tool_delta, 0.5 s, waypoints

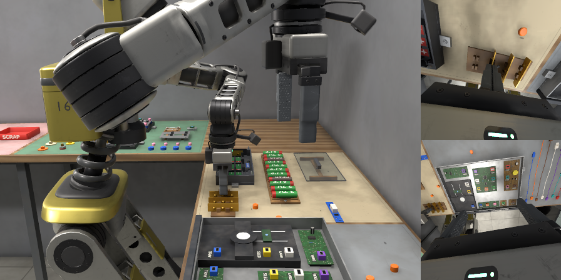R 114 134 548, 0 100 0, 7 0 -100, 110. L 22 414 975, 0 100 1, -5 1 -100, 1. Base. Camera 449, -1 27 96, 100 3 0

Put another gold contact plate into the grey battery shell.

R500500500 L504442459500500500499 B500500500
